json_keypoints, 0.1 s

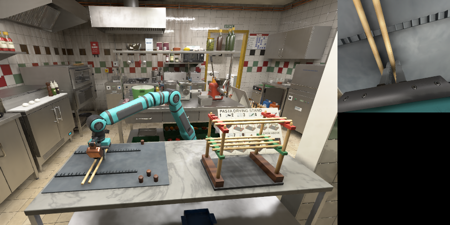R 289 -791 27, 0 0 -100, 35 94 0, 11. Base. Camera 1146 -753 589, -85 40 -34, 42 91 0
{"arm": {"points": [289.2, -791.1, 146.5, 283.5, -805.0, 26.5, 294.3, -776.1, 26.6]}, "base": [0.0, 0.0, 0.000]}

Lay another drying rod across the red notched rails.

{"arm": {"points": [293.8, -782.8, 187.8, 288.8, -795.3, 67.9, 297.2, -770.9, 67.8]}}
